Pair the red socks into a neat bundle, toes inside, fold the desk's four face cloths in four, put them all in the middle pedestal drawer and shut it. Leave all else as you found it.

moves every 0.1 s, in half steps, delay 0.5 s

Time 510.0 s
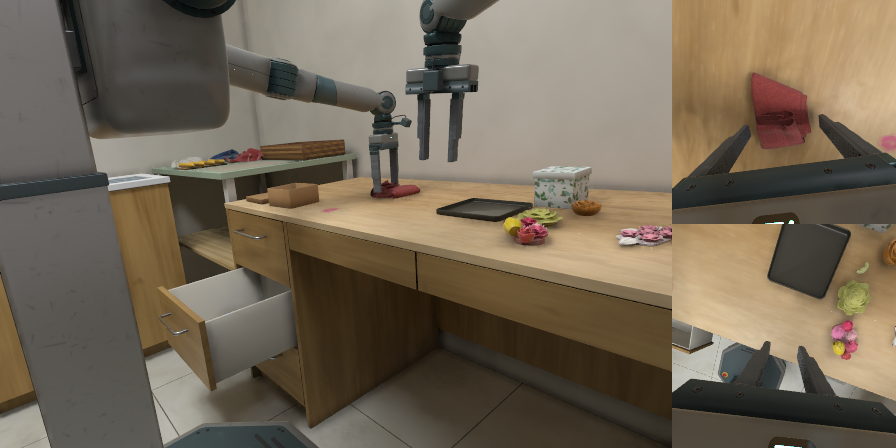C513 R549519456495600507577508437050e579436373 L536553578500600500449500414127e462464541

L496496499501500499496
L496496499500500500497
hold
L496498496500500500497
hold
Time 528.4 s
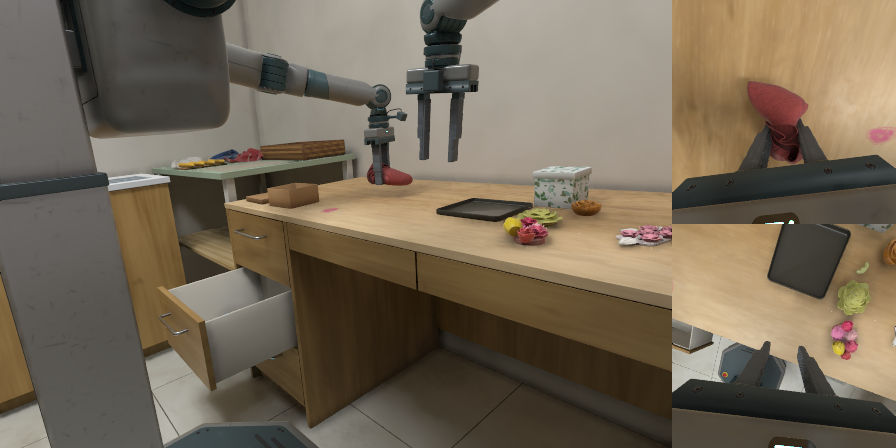C513 R549519456495600507577508437050e579436373 L531544575500600500447500415040e449454552

L415482449499512501500
L407486445497512500500
L409488446497512500500e421486523
L434492460e447490515
L465496477
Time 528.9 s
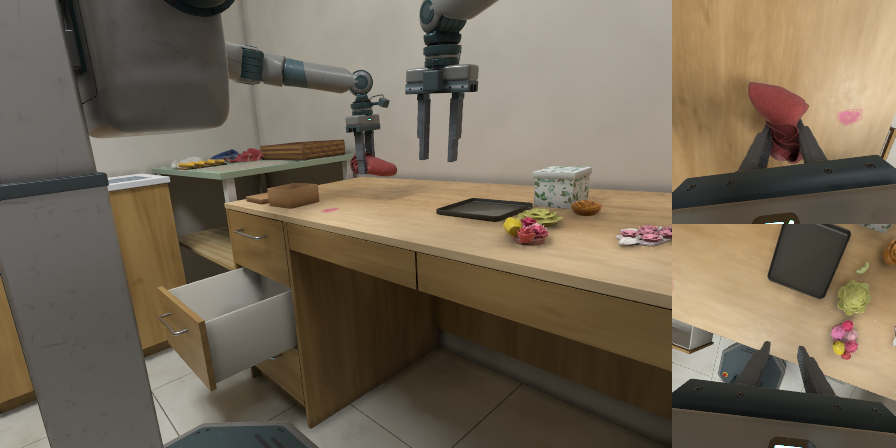C513 R549519456495600507577508437050e579436373 L517534567501600501441501419040e432447561

L487498491499502501500
hold
hold
hold
hold
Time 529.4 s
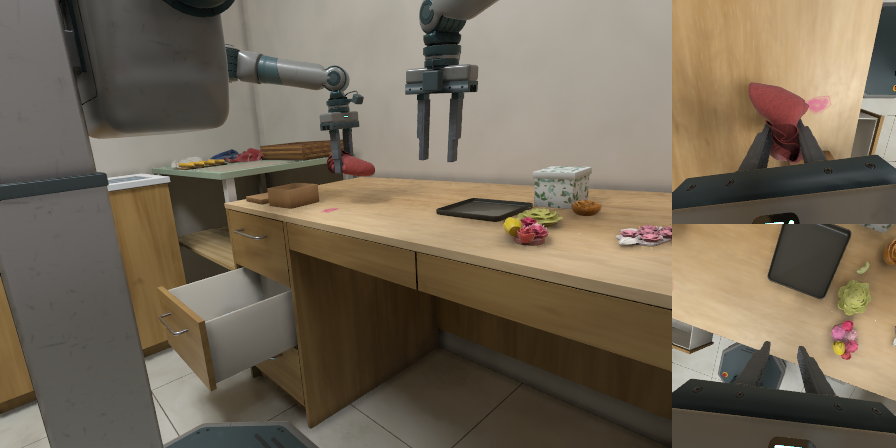C513 R548519456495600507577508437050e579436373 L500532557501600500435501424040e417444565

hold
L503498500
hold
hold
hold
hold
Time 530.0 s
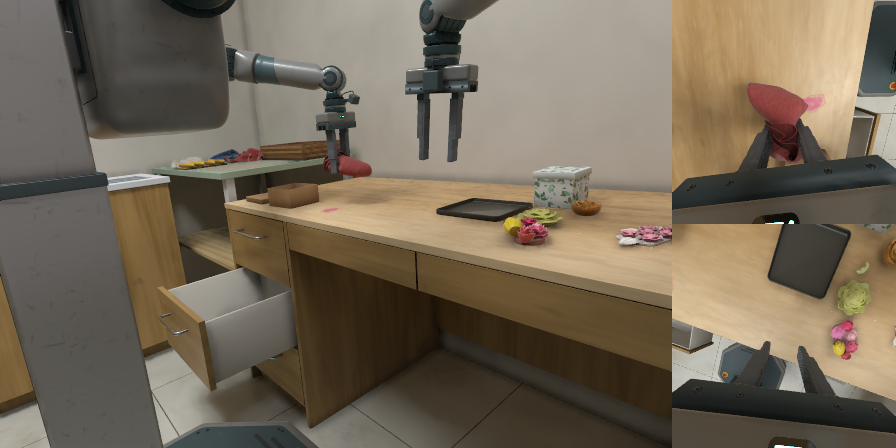C513 R549519456495600507577508437050e579436373 L499532557500600500434500425040e417444565

L470500479499504501497
L444500461497506503496
L422502447497510503500
L417502443497510503497
R499498499 L416502444498510506500e450500509
L417504446496508507500e452500506
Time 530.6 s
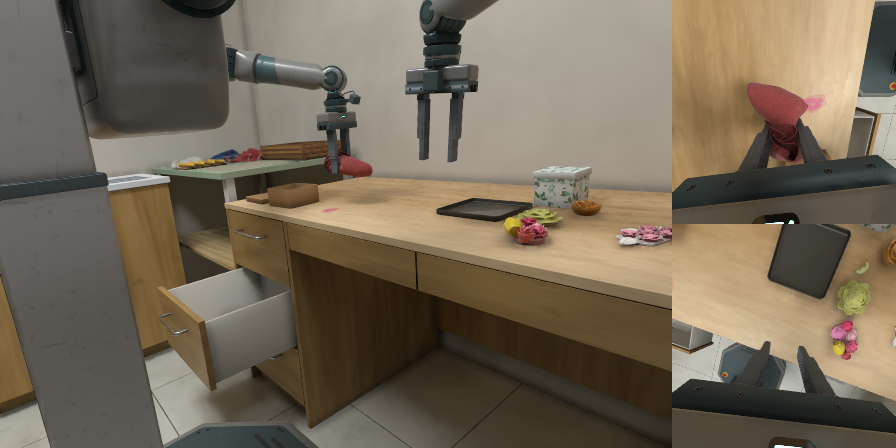C513 R549519456495600507577508437050e579436373 L500532557500600499434500425040e416444565

L419504450495508506500e454500504
L419506450496508504500e451502504
L419506453496508504500e452502503
L418506454495508506500
L421506457495508506500
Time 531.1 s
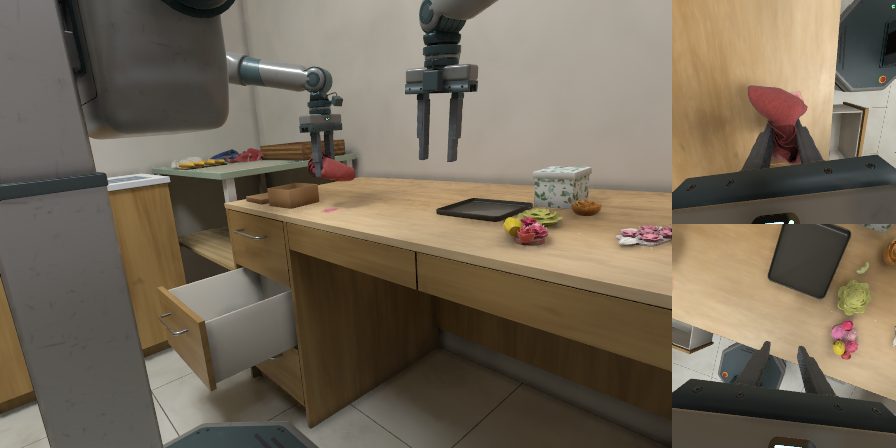C513 R549519456495600507577508437050e579436373 L484533547498600498429497429034e404444567

L419508458493508505500
L421510462495506503500
L421512465496506504500
L423514469497504503500
L425516473
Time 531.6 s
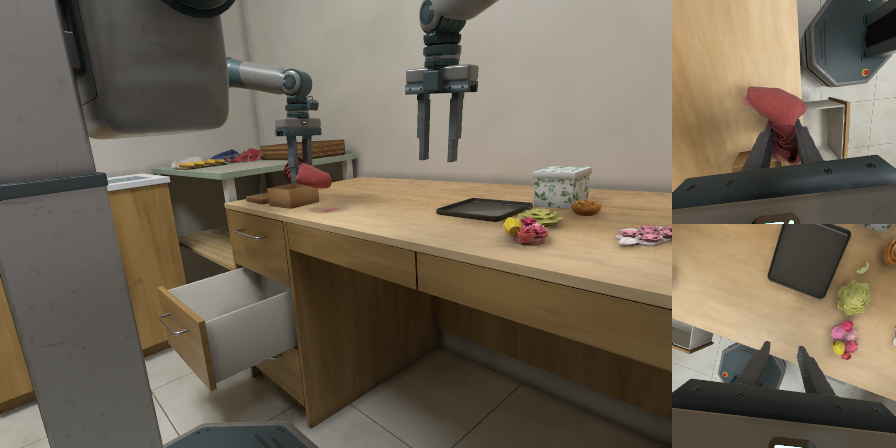C513 R549519456495600507577508437050e579436373 L467534537494600496426493434034e393444568

L424520481499502501500
L421526486e436508488
L418536497
L412546503
L410554511
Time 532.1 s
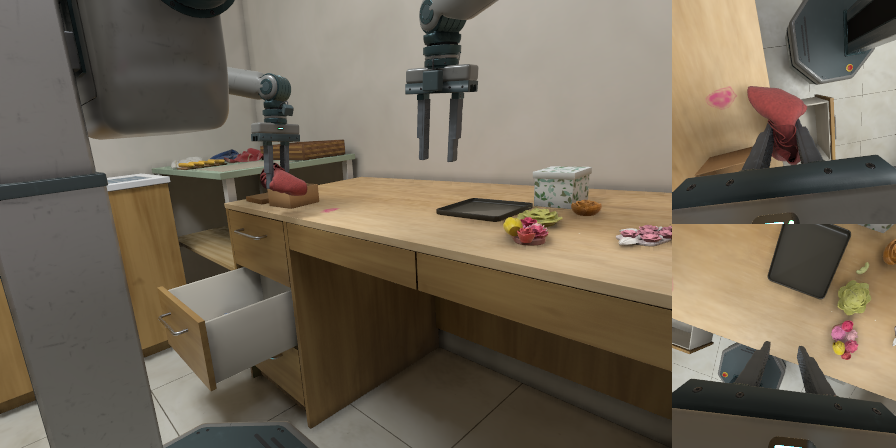C513 R549519457495600507577508437050e579436373 L451537530491599493423489437034e380447567

L413558514
L419562516
L427566516
L437568514
L445570510
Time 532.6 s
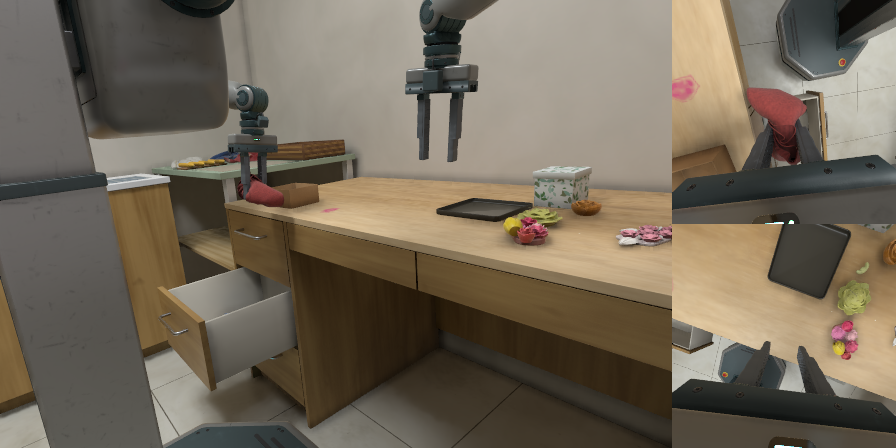C513 R549519457495600507577508437050e579436373 L434545529491599493423488438034e364450563

L450574509501500499500
L452580509
L455584508503500497500
L458588508e504524498
L462590507503500497500e514526502
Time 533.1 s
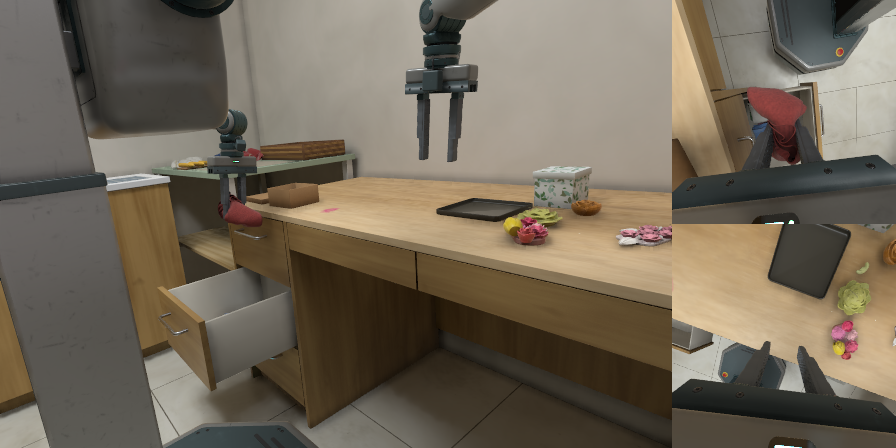C513 R549519457495600507577508437050e579436373 L418559532491599492423488438034e351454559

L466592508
L472592505503500497500
L476590503
L479590500e523552499
L483590498503500497500
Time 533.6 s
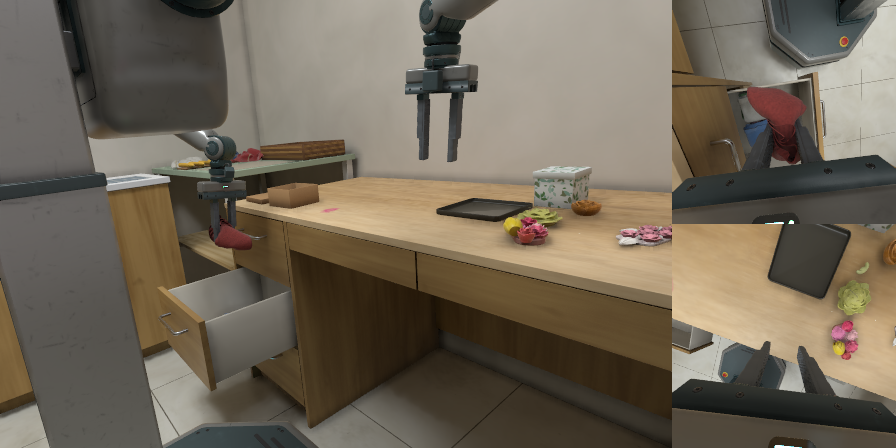C513 R549519457495600507577508437050e579436373 L408577534492599493423489438034e349458557

L484592497
L486592495
L488592495
L488592495503500500500
L490592496
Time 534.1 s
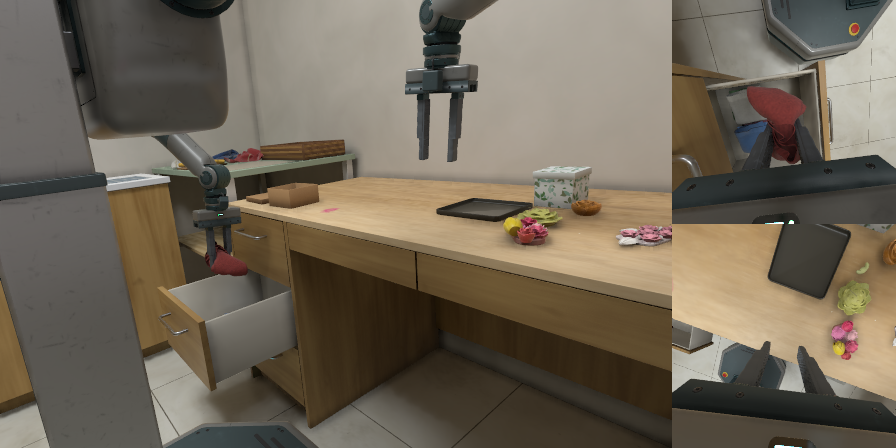C513 R549519457495600507577508437050e579436373 L403597536493600494423491437034e354468557

L490592496
L494590498501500499500
L496590499e546564484
L499592499e548566481
L499594499e552572477
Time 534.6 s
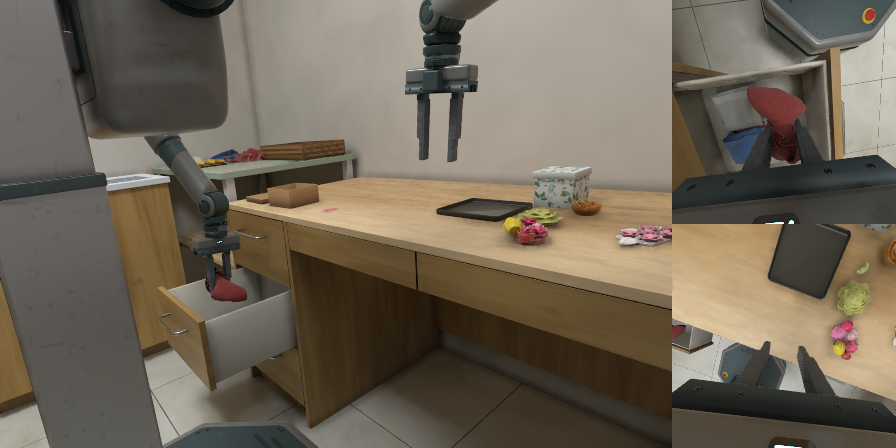C513 R549519457495600507577508437050e579436373 L400617535494600495423492437034e361480556

L499594499e551572473
L500592500
L501584499
L501574499
L501560499
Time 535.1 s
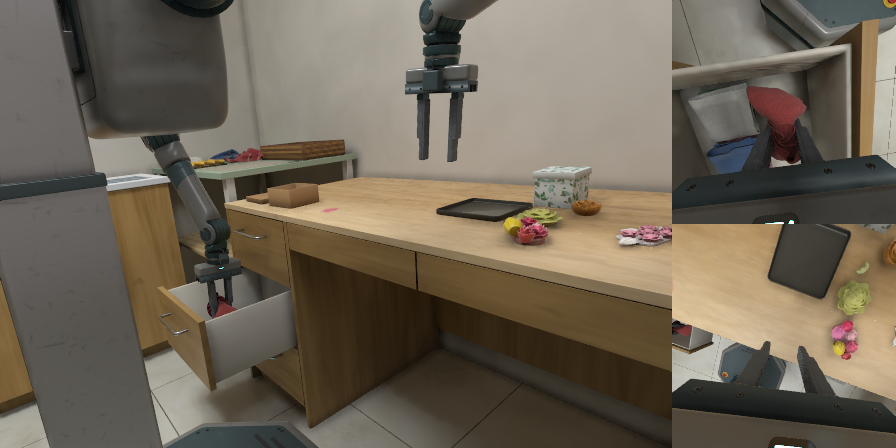C513 R549519457495600507577508437050e579436373 L399637535495600495423493437034e370494553

L499548499
L500536500
L497526500
L500516500
hold
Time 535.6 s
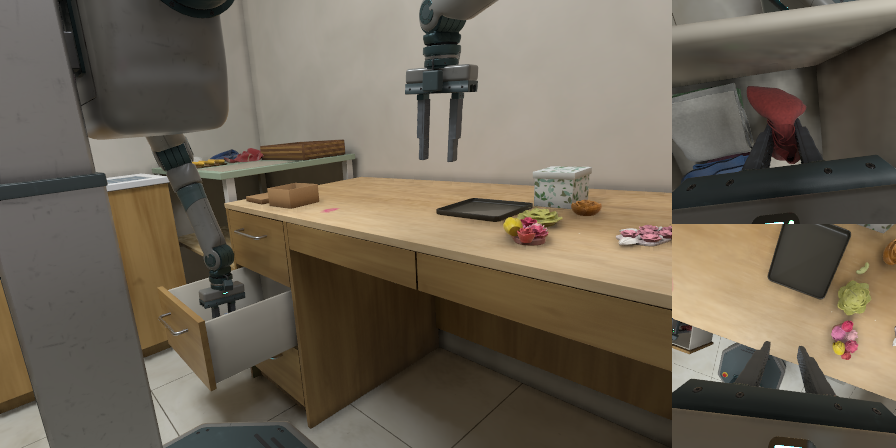C513 R549519457495600507577508437050e579436373 L399655535495600495423493437034e380508546

hold
hold
hold
hold
hold
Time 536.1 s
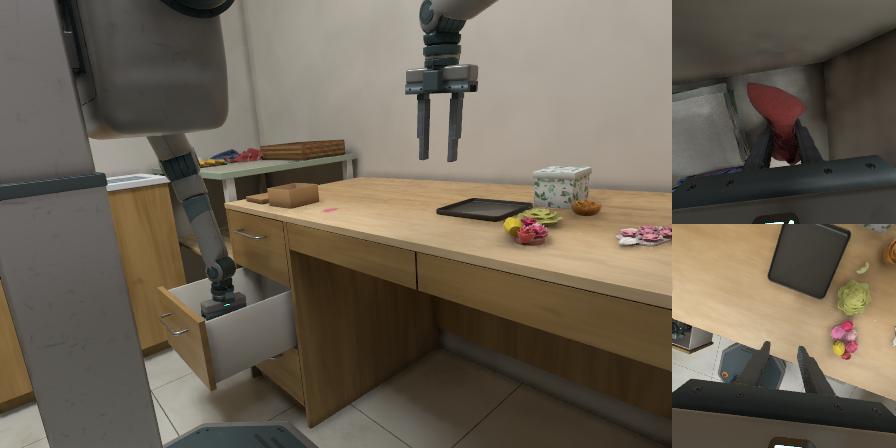C513 R549519457495600507577508437050e579436373 L399662535495600495423493437034e383513543

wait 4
L500498497500500500513
L500500497500500500524
hold
L501500499500500500512
L501500499
L501500499500500500513
hold
L499498499500502500512
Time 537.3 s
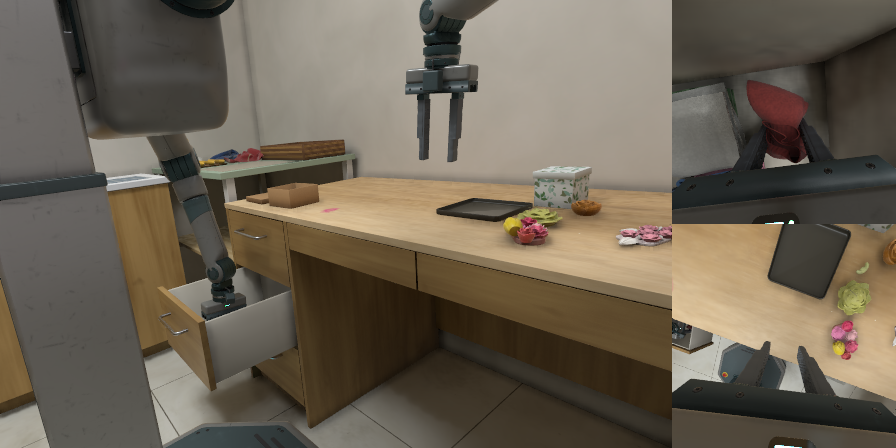C513 R549519457495600507577508437050e579436373 L399663535495600496422493437058e383513543

hold
L499498499501500499513
hold
hold
hold
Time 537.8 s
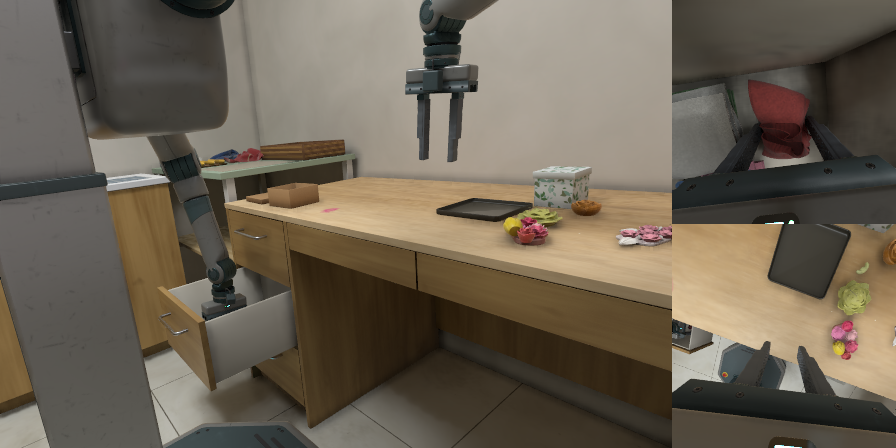C513 R549519457495600507577508437050e579436373 L399663534495600495423493437095e384513542

L500496500
L500484500
L500470500
L499448499
L499428499
